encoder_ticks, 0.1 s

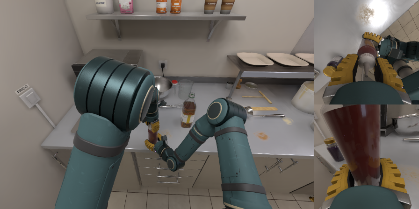R joints 0 67 5 123 -30 -74 154, 534 51 63, 75 64 -17, 65 -76 0, 51. L joints -51 46 -46 104 17 47 129, 526 50 195, 0 -1 -100, -80 -61 0, 35. Torso joints 188. Camera 94 4 714, 76 3 -65, 4 -100 0
2049,2816,2104,3445,1705,1207,3795,51,1463,2570,1520,3232,2242,2580,3513,35,188

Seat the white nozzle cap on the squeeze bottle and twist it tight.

2049,2816,2104,3445,1705,1207,3794,41,1466,2577,1522,3226,2244,2582,3514,21,188
